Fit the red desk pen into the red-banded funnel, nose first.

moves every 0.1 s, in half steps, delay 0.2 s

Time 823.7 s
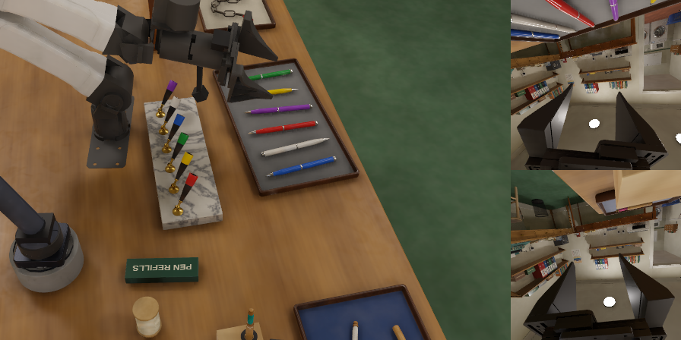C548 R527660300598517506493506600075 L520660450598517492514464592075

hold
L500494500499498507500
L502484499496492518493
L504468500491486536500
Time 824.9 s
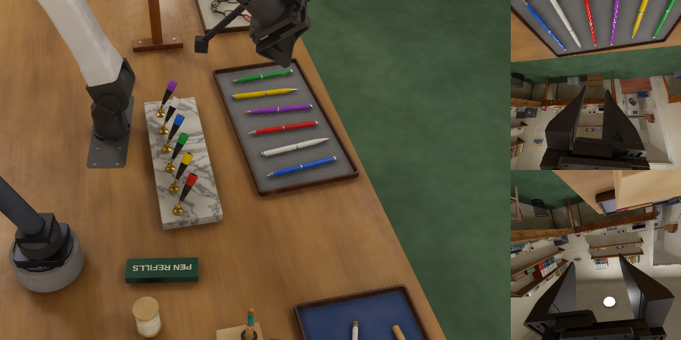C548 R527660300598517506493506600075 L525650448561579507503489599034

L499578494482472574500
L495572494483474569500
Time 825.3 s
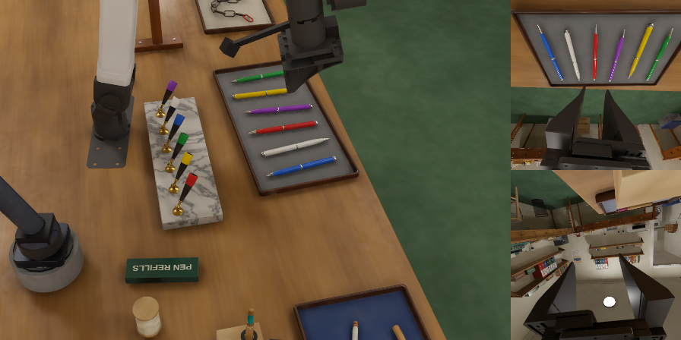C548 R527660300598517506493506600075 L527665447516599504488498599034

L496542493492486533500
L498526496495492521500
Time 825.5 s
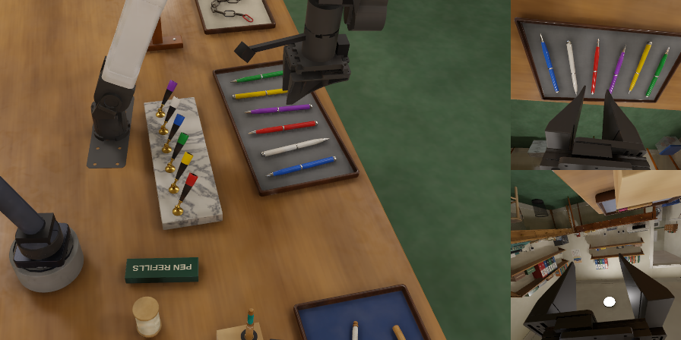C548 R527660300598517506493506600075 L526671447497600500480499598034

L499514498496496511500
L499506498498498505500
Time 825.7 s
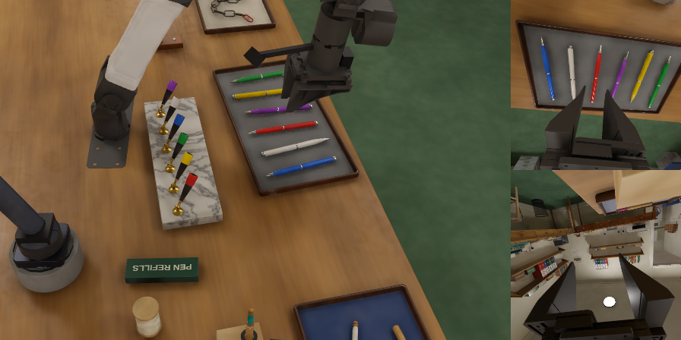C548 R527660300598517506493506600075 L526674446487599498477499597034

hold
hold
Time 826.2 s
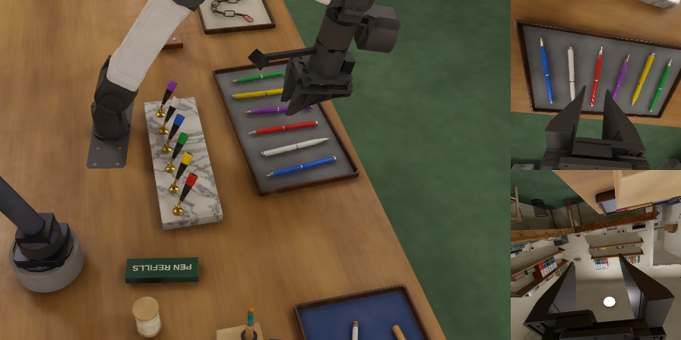C548 R527660300598517506493506600075 L526675446484599497476499597034

L500550504491494513500
L495562503491494513500
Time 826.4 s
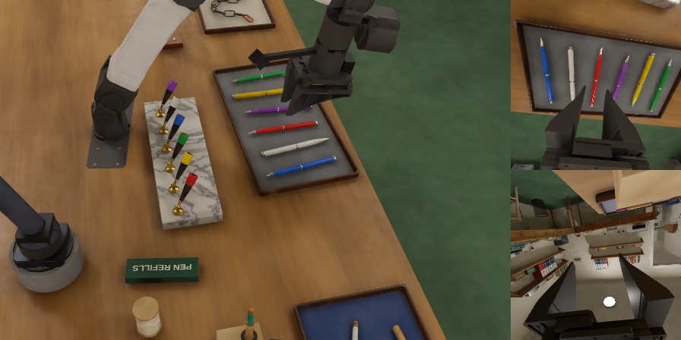C548 R527660300598517506493506600075 L526676446483598496476500597034

L492560502494496510500
L490546498
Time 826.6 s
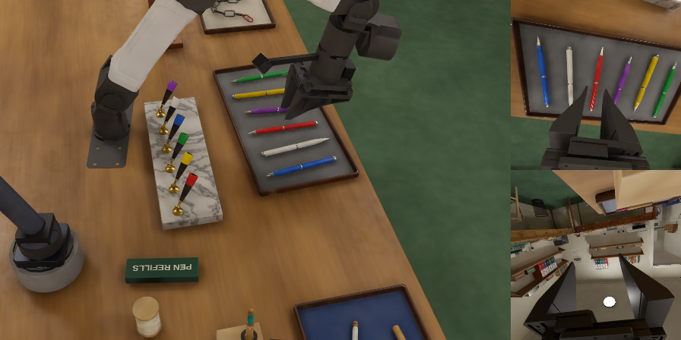C548 R527660300598517506493506600075 L526680446479598493474501597028

L493528499
L496516502
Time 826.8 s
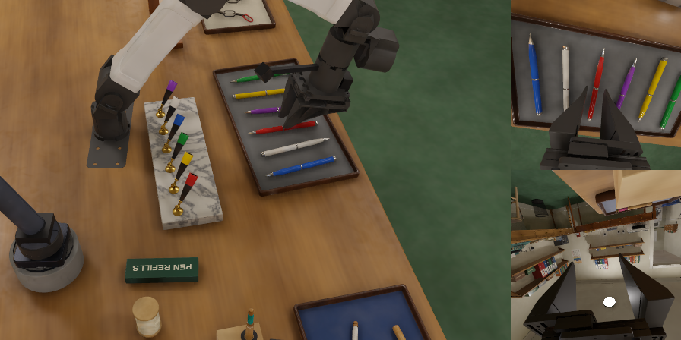C548 R527660300598517506493506600075 L525685447476597491472502596028

L500508500
hold
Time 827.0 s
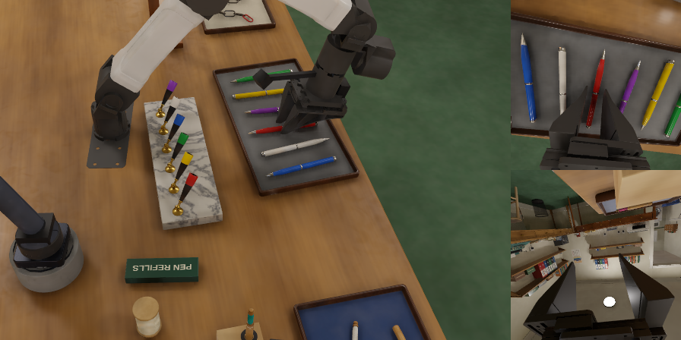C548 R527660300598517506493506600075 L524689447475596490472502596028

L500504500500500500472
hold
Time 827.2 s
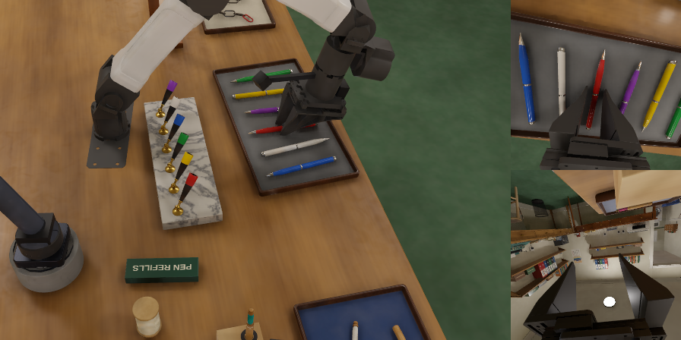C548 R527660300598517506493506600075 L524690447475596490472502596028

hold
hold
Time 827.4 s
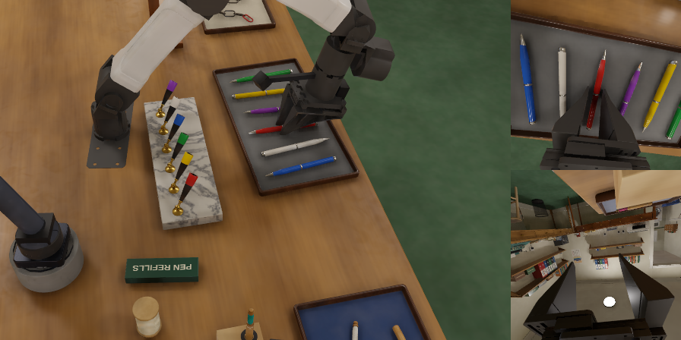C548 R527660300598517506493506600075 L524690446475596490472503596013

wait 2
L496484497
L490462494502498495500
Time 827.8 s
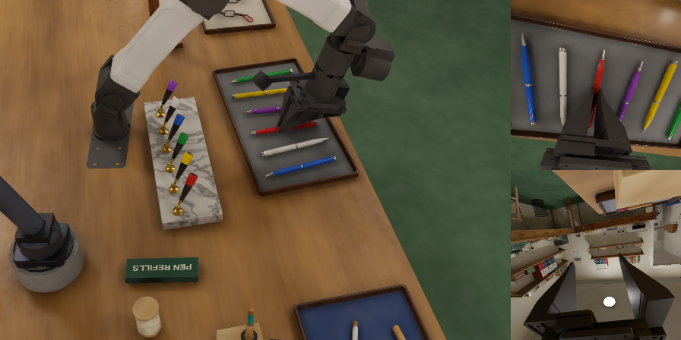C548 R527660300598517506493506600075 L524690446475596490472503596009

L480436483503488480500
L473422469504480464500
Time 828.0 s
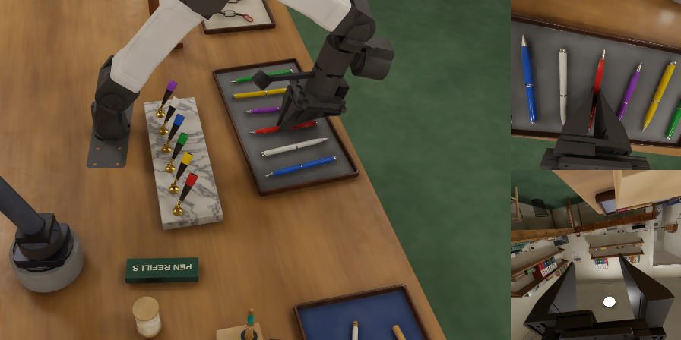C548 R527660300598517506493506600075 L524688446475596490472503596009

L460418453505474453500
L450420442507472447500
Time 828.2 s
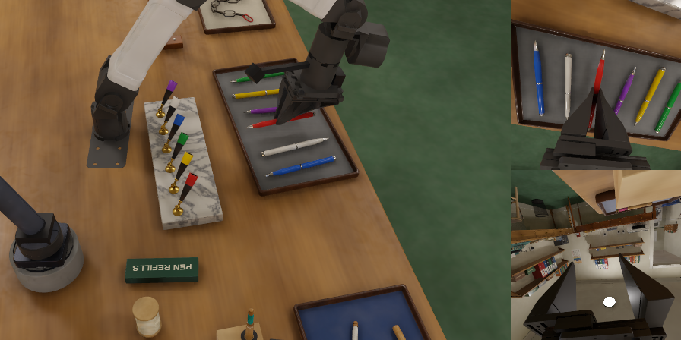C548 R527660300598517506493506600075 L523683445480597490470503595009

L442428435507470447500
L438434431507470447500
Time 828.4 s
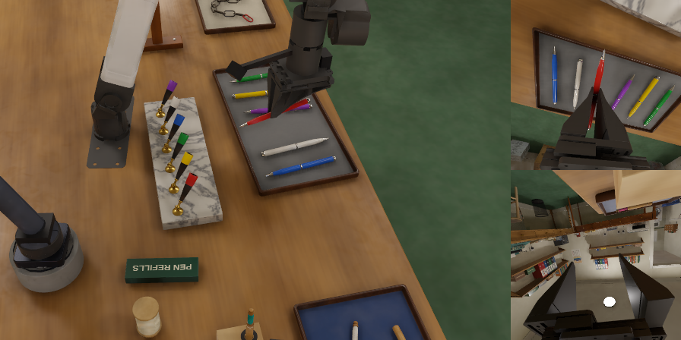C548 R527660300598517506493506600075 L518673439501600491461508592010

L431440425507470447500
L429450422507470447500
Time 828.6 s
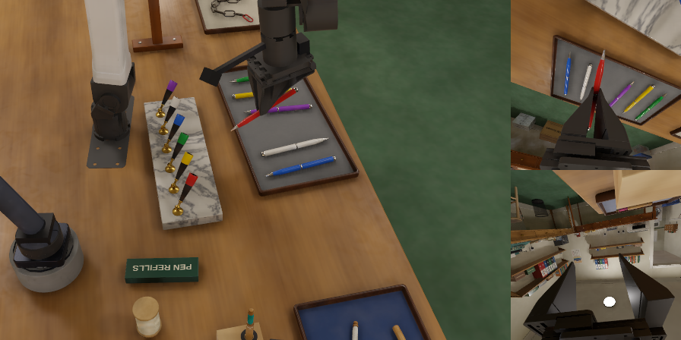C548 R527660300598517506493506600075 L514668435514599494456512589009

L433466426507472452500
L444484439506476459500
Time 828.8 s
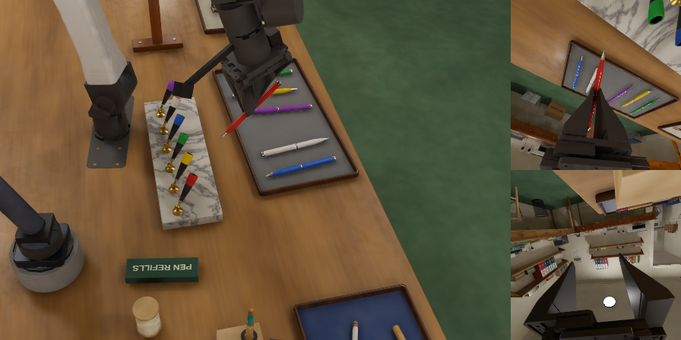C548 R527660300598517506493506600075 L508662428532595498450518585009

L460496456504484473500
L473504473502492486500
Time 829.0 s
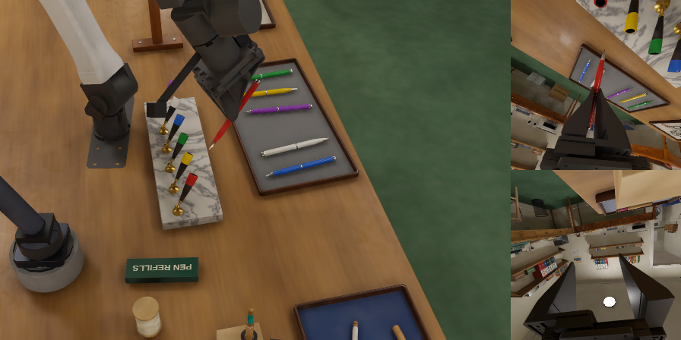C548 R527660300598517506493506600075 L500658419549587505445527579009

L485506488
hold
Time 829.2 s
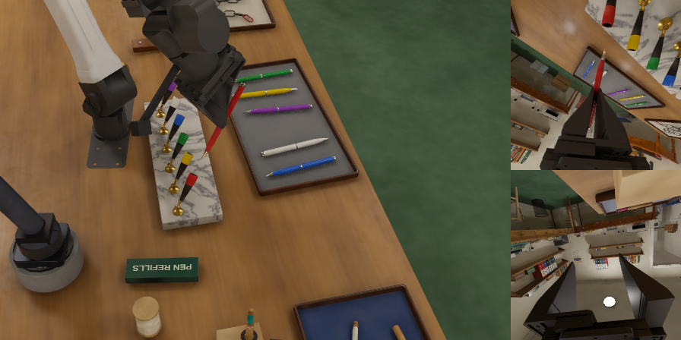C548 R527660300598517506493506600075 L497658415555583508444530577009

hold
hold
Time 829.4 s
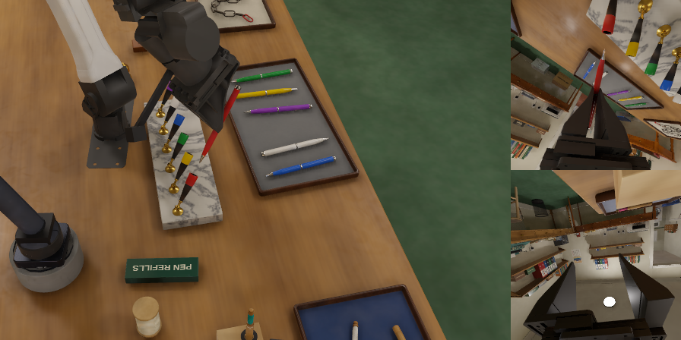C548 R527660300598517506493506600075 L496659413557582508444531577009

L497506499
L493510495498498501500
L490516489
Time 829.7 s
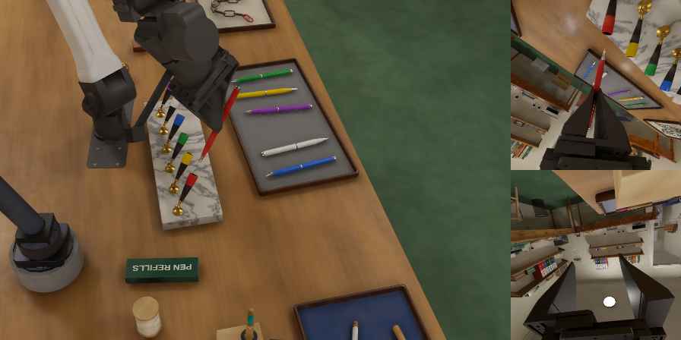C548 R527660300598517506493506600075 L495659413557582508444531577009

L488522481498498501500
L486528478
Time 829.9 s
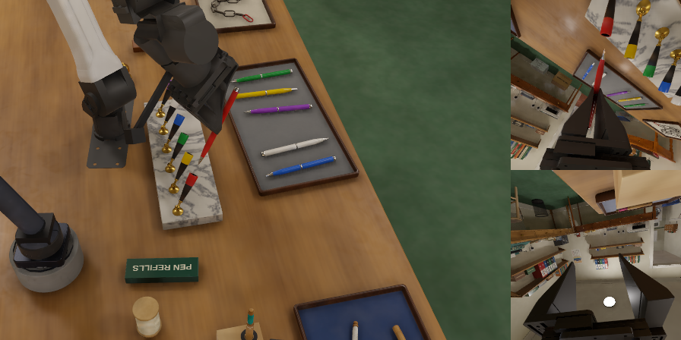C548 R527660300598517506493506600075 L495660413556582508444531577009

L485530474
L485530474
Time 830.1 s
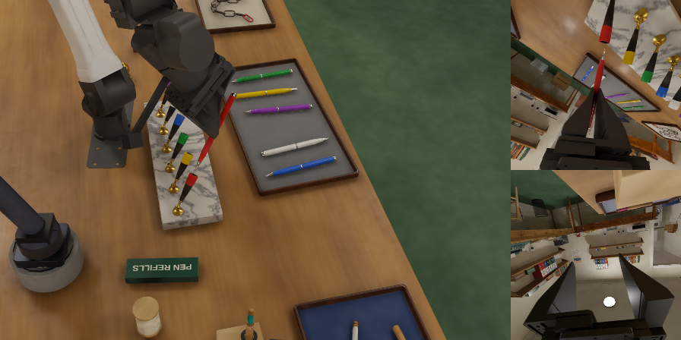C548 R527660300598517506493506600075 L494662412556582508443531576009

L484528477
L483526480
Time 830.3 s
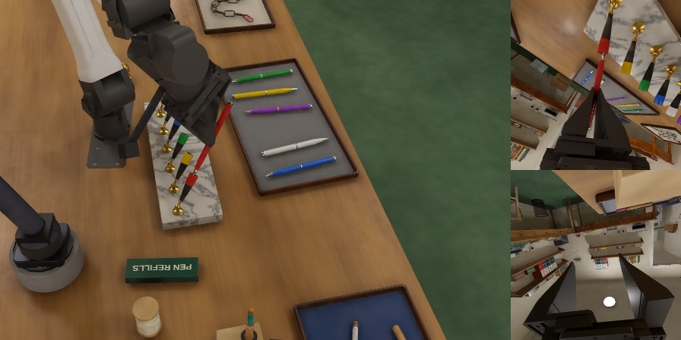C548 R527660300598517506493506600075 L492664409556583508443531576009

L484524481
L486520485
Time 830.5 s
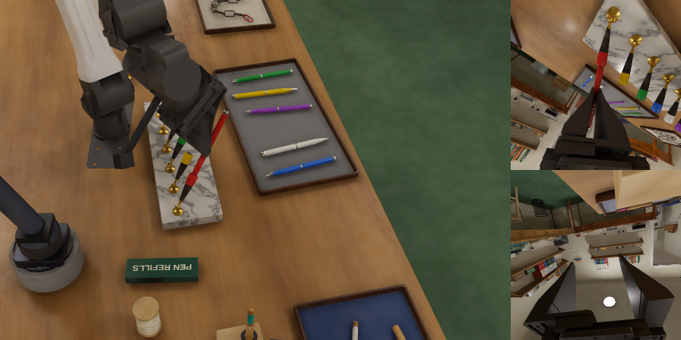C548 R527660300598517506493506600075 L490667407556583508443531576009

L490514489
L492508493
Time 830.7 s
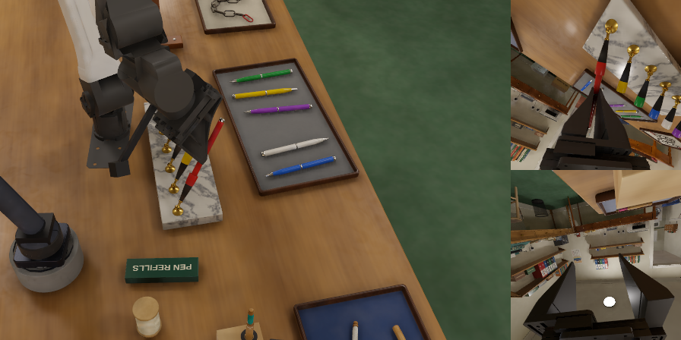C548 R527660300598517506493506600075 L489669405556583508443532576009

hold
hold
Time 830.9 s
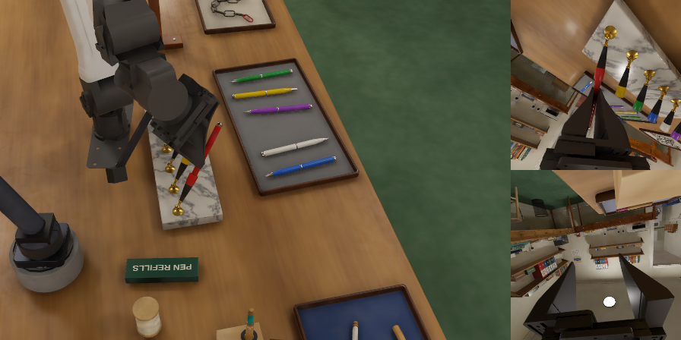C548 R527660300598517506493506600075 L488670404557582508443532576009

L492506493498500505519
hold
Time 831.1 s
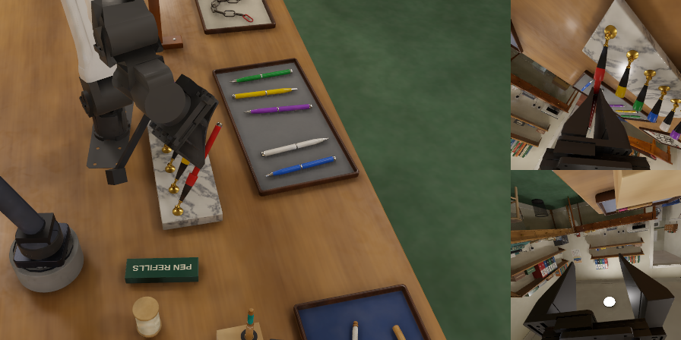C548 R527660300598517506493506600075 L488670404558581509443532576009

hold
hold
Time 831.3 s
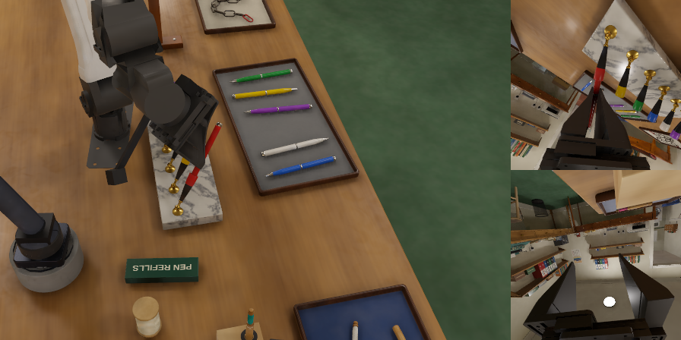C548 R527660300598517506493506600075 L488671404557582509443531576020

L496500497496502502500
L492494493496504500500
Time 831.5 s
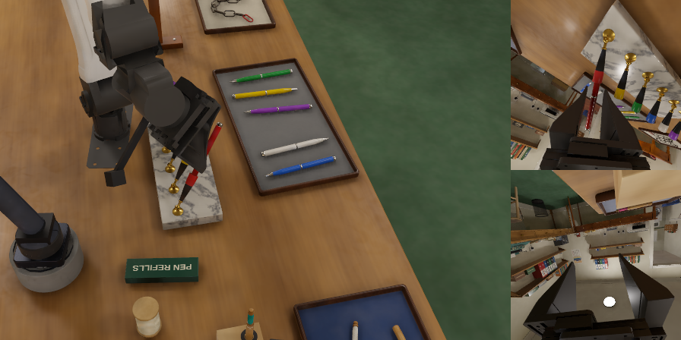C548 R527660300598517506493506600075 L487671404556582509443531576028

L485486488492508497504
L475468486486512494500
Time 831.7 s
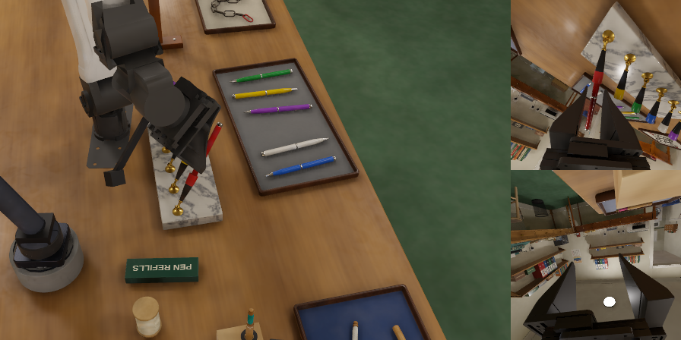C548 R527660300598517506493506600075 L487671403556582508443531576028

L470450484479516490506
L469436487473516487500
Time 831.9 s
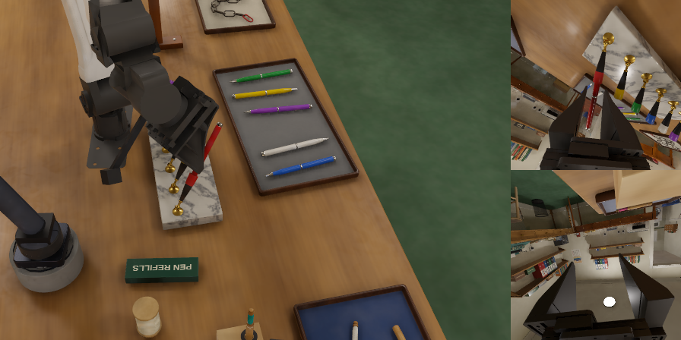C548 R527660300598517506493506600075 L486670402557582505445533577032

L471426488470514486504
L478422493469510487500
